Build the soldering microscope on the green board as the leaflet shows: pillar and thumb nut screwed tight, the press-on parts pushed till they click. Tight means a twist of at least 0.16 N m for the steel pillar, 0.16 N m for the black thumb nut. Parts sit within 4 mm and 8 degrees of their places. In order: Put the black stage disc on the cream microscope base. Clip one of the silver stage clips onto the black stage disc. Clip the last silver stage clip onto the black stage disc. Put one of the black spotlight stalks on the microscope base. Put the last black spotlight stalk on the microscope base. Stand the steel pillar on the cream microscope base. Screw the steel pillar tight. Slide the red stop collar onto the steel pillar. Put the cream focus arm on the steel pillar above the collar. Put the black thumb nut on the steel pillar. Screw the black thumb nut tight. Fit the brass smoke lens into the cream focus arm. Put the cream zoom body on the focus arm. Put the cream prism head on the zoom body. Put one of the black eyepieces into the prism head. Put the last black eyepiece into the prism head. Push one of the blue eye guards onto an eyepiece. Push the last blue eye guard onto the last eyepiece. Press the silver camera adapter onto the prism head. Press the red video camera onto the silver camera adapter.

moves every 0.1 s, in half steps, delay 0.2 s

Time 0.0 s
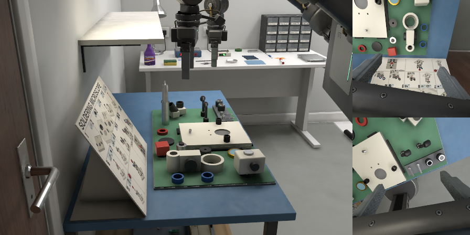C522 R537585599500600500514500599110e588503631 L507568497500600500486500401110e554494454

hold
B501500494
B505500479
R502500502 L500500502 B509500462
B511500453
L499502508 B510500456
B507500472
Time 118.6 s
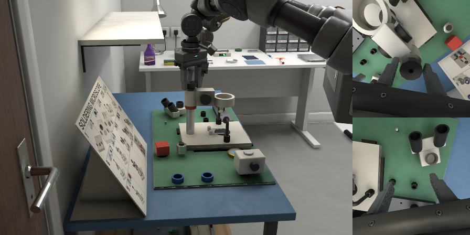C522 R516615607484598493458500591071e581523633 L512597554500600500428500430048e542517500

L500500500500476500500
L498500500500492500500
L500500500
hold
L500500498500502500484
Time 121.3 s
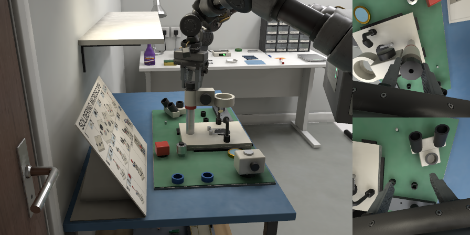C522 R516615607484598493458500591071e581523633 L512597554500600500415500553039e545512500

L502500500500620500500e500500500
L502500500500620500500e500498500
L502500500500622500500e500498500
L502500500500622500500e500500500
L502500500500622500500e500502500
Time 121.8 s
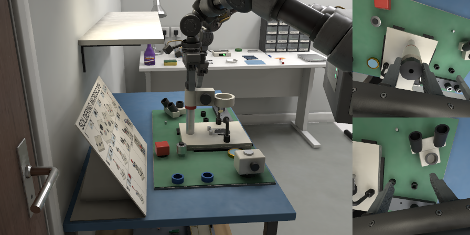C522 R516615607484598493458500591071e581523633 L512597554500600500500500600039e545511500

L500500500500622500500e500502500
L500500500500622500500e500502500
L500500500500622500500e500500500
L502500500500622500500e500498498
L500500500500622500500e500498498
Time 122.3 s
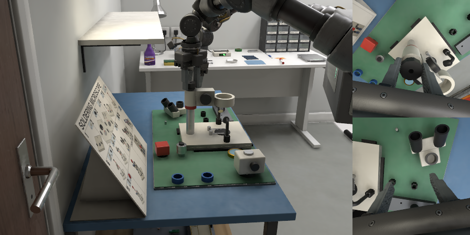C522 R516615607484598493458500591071e581523633 L512597554500600500585500552039e545511500

L500500500500620500500e500500498
L500500500500622500500e500500500
L500500500500620500500e500500498
L500500500500622500500
L500500500500620500500
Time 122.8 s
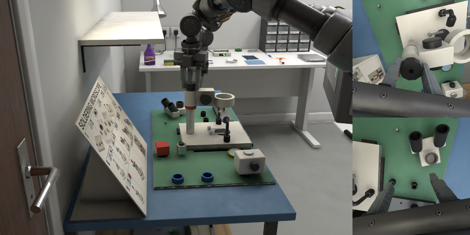C522 R516615607484598493458500591071e581523633 L512597554500600500590500455039e545511500

L500500500500620500500
L500500500500622500500
L500500500500614500500
L500500498500576500500
L500500498500534500500
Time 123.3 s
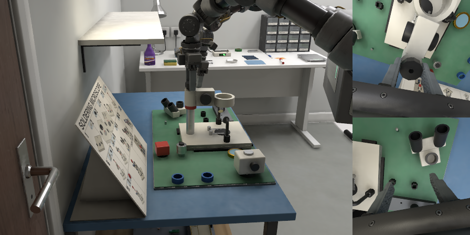C522 R516615607484598493458500591071e581523633 L512597554500600500509500400039e549507501

hold
hold
L500500500500498500510
L500500500500500500509
L500500500500500500500
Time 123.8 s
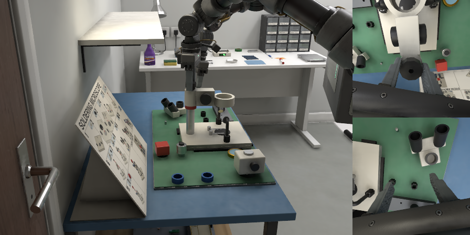C522 R516615607484598493458500591071e581523633 L512597554500600500475500403039e550505501

hold
L500498500500492500500
L502498500500454500500
L500496500500410500500
L500498500500382500500
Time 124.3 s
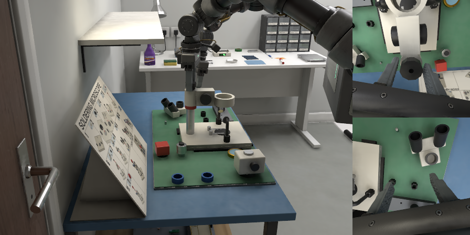C522 R516615607484598493458500591071e581523633 L512597554500600500479500402048e550506502

L498500500500376500500e475530493
L500500500500374500500
L500500498500374500500
L502500498500374500500
L502500498500376500500
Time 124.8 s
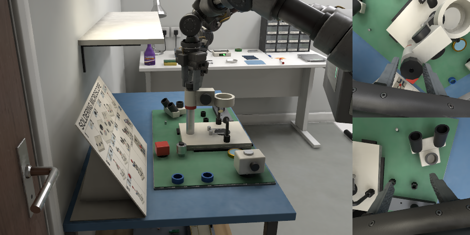C522 R516615607484598493458500591071e581523633 L512597554500600500570500428048e546511500

L500500500500376500500
L500500500500376500500e494516503
L500500500500376500500e498508502
L500500500500376500500e502500502
L502500500500378500500e500502502
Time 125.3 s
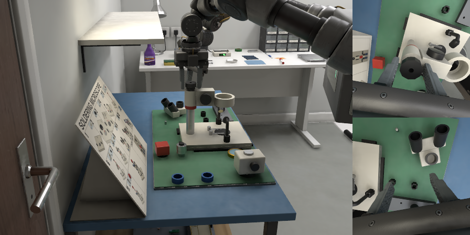C522 R515616607484598493458500591071e581523633 L512597554500600500597500525048e542517500

L500498500500376500500e500500500
L500500500500376500500e502498502
L500500500500376500500e502498500
L502500500500374500500e502498502
L500500500500374500500e500502500
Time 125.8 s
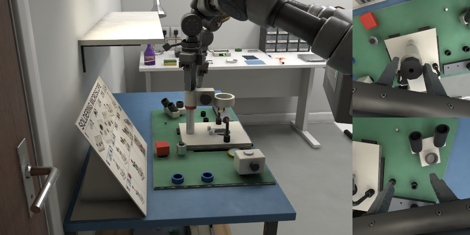C522 R516615607484598493458500591071e581523633 L512597554500600500528500596048e542517500

L500500498500376500500e500500500
L500500498500380500500e500500500
L500498500500398500500e500498500
L500500500500422500500
L502500500500458500500e502498500
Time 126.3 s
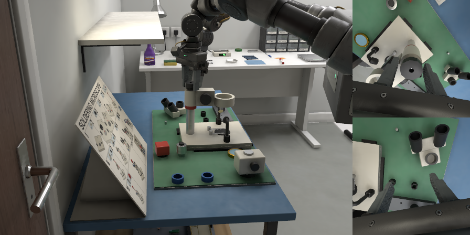C522 R516615607484598493458500591071e581523633 L512597554500600500432500573048e542517500

hold
L500498500500498500500
L500500500500500500484
hold
hold
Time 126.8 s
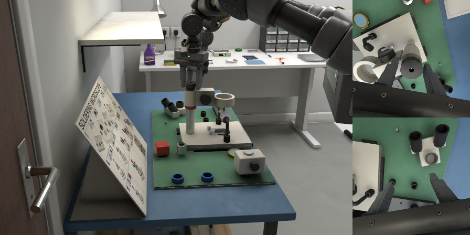C522 R516615607484598493458500591071e581523633 L512597554500600500415500553048e543516500

hold
hold
hold
L500500498500544500500
L500500498500588500500
L500500500500616500500
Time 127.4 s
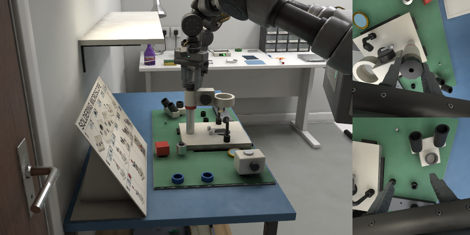C522 R516615607484598493458500591071e581523633 L512597554500600500416500554038e543517500

L500500500500618500500
L500500500500618500500
L500500500500616500500e506488501
L500500500500618500500e500496500
L500500500500618500500e498500500
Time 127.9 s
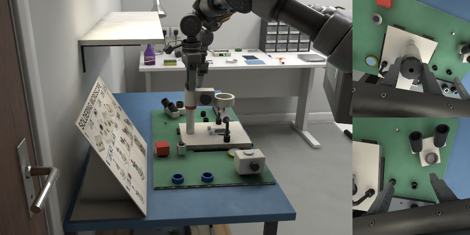C522 R516615607484598493458500591071e581523633 L512597554500600500494500600038e545512500

L500500500500618500500e500500500
L500500500500616500500e502500500
L500500500500618500500e502500500
L500500500500618500500e500500500
L500500500500618500500e500500500
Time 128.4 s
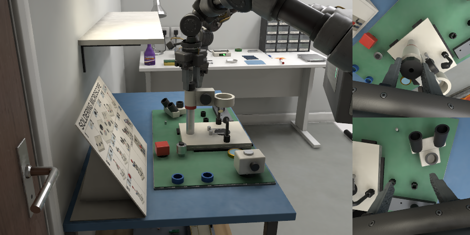C522 R516615607484598493458500591071e581523633 L512597554500600500580500560038e545511500

L500500500500618500500e498502500
L500500500500618500500e498502500
L500500500500618500500e500500500
L502500500500618500500e502498500
L502500500500618500500e502500500
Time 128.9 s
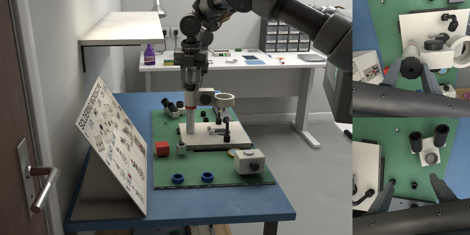C522 R516615607484598493458500591071e581523633 L512597554500600500594500466038e545511500

L502500500500618500500
L502500500500618500500
L502500500500618500500
L502500500500610500500
L502500500500574500500
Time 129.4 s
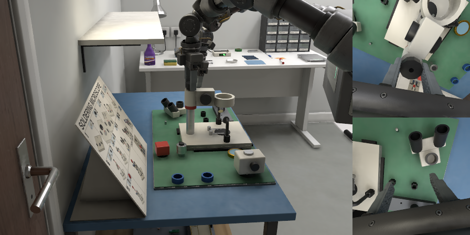C522 R516615607484598493458500591071e581523633 L512597554500600500524500403038e547509500

L502500500500532500500
hold
hold
L502500500500500500510
hold
hold
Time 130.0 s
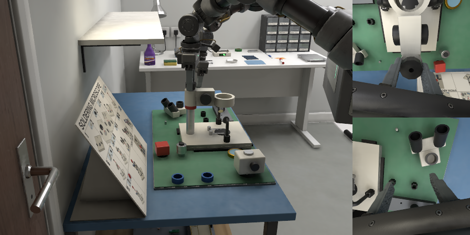C522 R515615607484598493458500591071e581523633 L512597554500600500481500402038e549507501

hold
L498500498500490500500
L498498498500452500500
L500498500500410500500
L500498500500382500500
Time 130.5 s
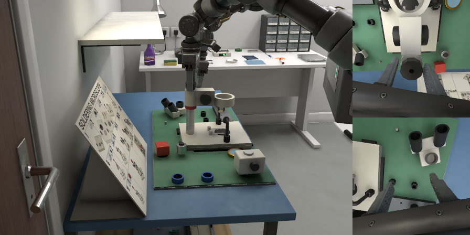C522 R516615607484598493458500591071e581523633 L512597554500600500482500402048e549507501

L500500500500376500500
L500500500500376500500
L502500500500376500500
L500498498500374500500
L500500498500374500500
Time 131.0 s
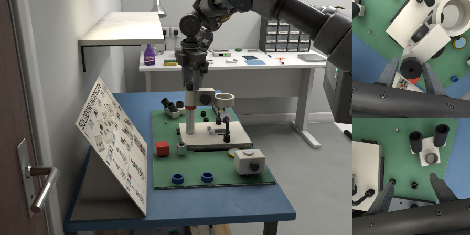C522 R516615607484598493458500591071e581523633 L512597554500600500566500424048e545511500

L500500500500376500500
L500500500500376500500e494514503
L500500500500376500500e500500502
L502500500500374500500e500498500
L502500500500376500500e500500500
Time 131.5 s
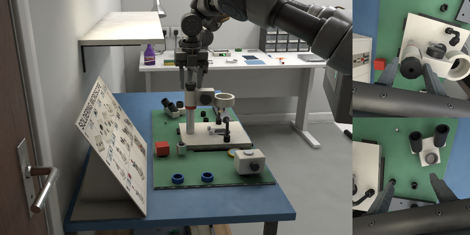C522 R516615607484598493458500591071e581523633 L512597554500600500598500519048e542517500

L500500500500376500500e500502502
L500500500500376500500e502498502
L500500500500376500500e502498502
L500498500500376500500e502498500
L500498498500376500500e500498498
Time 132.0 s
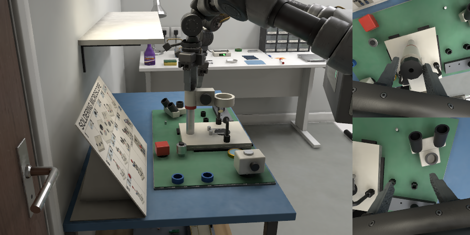C522 R516615607484598493458500591071e581523633 L512597554500600500532500595048e542517500

L502500498500374500500e500500502
L500500498500378500500e500502502
L500500500500398500500e500502502
L500500500500424500500e500500500
L502500500500456500500
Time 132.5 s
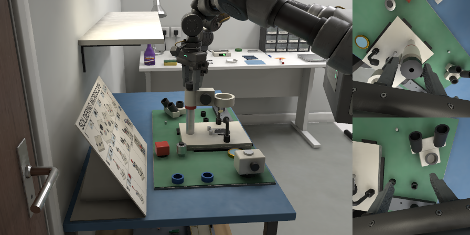C522 R516615607484598493458500591071e581523633 L512597554500600500435500576048e542517500

hold
hold
L498498500500500500484
hold
L500500500
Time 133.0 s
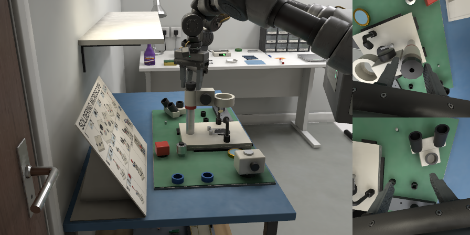C522 R516615607484598493458500591071e581523633 L512597554500600500412500548048e542517500

hold
hold
hold
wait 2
L500500500500546500500
L500500500500592500500
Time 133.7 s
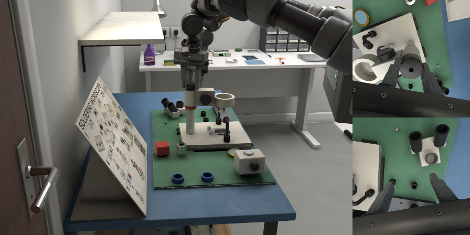C522 R516615607484598493458500591071e581523633 L512597554500600500412500548038e542517500

L500500500500622500500
L502500500500622500500
L500500500500622500500
L500500500500622500500e508488501
L502500500500622500500e504494500
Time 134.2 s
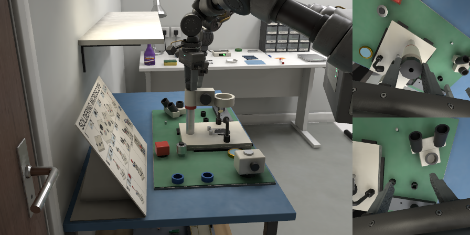C522 R516615607484598493458500591071e581523633 L512597554500600500472500596038e544513500

L500500500500622500500e500502500
L500500500500624500500
L500500500500622500500e500500500
L502502500500622500500e498502500
L500502500500622500500e496504500
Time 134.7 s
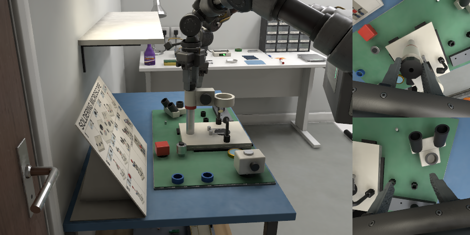C522 R516615607484598493458500591071e581523633 L512597554500600500568500573038e545511500

L500502500500622500500e500500500
L500502500500624500500e500502500
L500502500500622500500e500502500
L500502500500624500500e500500500
L500502500500622500500e500500500
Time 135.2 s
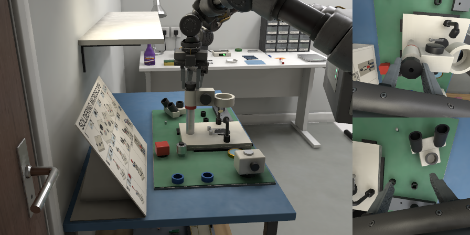C522 R516615607484598493458500591071e581523633 L512597554500600500598500480038e545511500

L500502500500622500500e504496500
L500502500500622500500
L500502500500620500500
L500502500500610500500
L500502500500600500500
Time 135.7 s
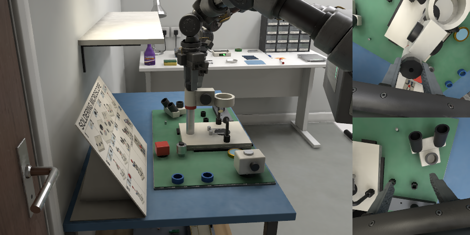C522 R516615607484598493458500591071e581523633 L512597554500600500534500406038e546510500

L500502500502580500500
L500502500500546500500
L500502500500518500500
hold
hold
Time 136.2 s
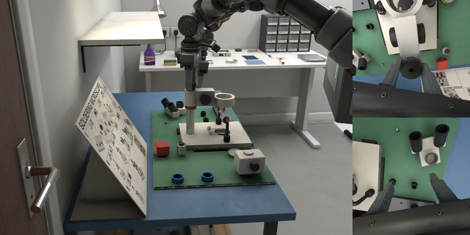C522 R516615607484598493458500591071e581523633 L512597554500600500470500405038e551505502

L500500500500498500510
L500500500500498500509
hold
hold
L500500500500496500500
L500500500500462500500
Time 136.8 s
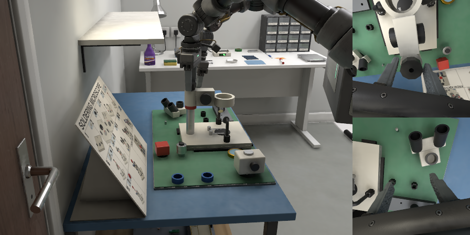C522 R516615607484598493458500591071e581523633 L512597554500600500469500405047e551505502

L500498500500418500500
L500498500502386500500
L500500500500376500500e475526489
L500500500500374500500e469540492
L500500498500374500500
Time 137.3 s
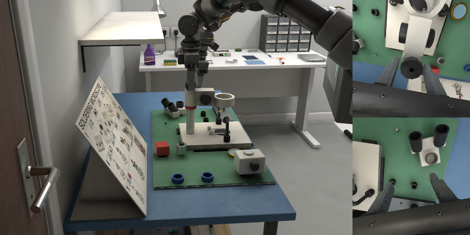C522 R516615607484598493458500591071e581523633 L512597555500600500514500401047e549507501

L502500498500376500500
L500500498498376500500
L500500500498374500500
L502500500500374500500e494514503
L502500500500376500500
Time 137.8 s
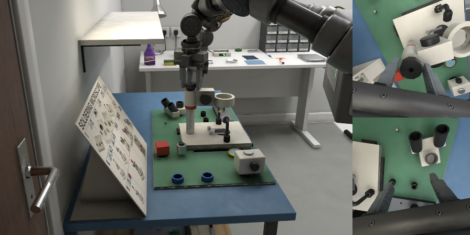C522 R516615607484598493458500591071e581523633 L512597554500600500593500462047e543514499

L500500500500378500500e498504500
L500500500500376500500e502500502
L500498500500376500500e502494500
L502500500500376500500e500498500
L500500498500376500500e498500498
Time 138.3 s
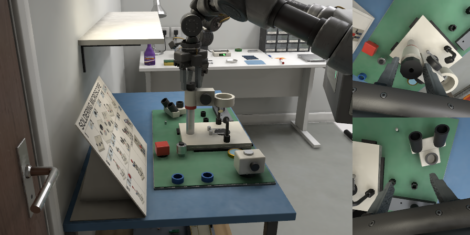C522 R516615607484598493458500591071e581523633 L512597554500600500579500562047e542517500

L500500498500376500500e500500500
L500500500500376500500e500500498
L500500500500376500500e502498502
L500500500500376500500e502498502
L500500500500394500500
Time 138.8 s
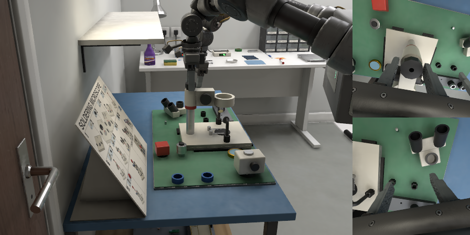C522 R516615607484598493458500591071e581523633 L512597554500600500486500599047e542517499

L500500500500418500500e502498500
L500500500500450500500
hold
hold
L500500498500500500484
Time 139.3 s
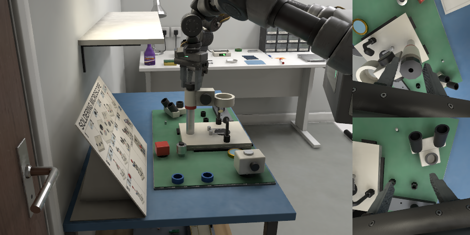C522 R515615607484598493458500591071e581523633 L511597554500600500420500560047e542517500

L500500498
hold
hold
hold
hold
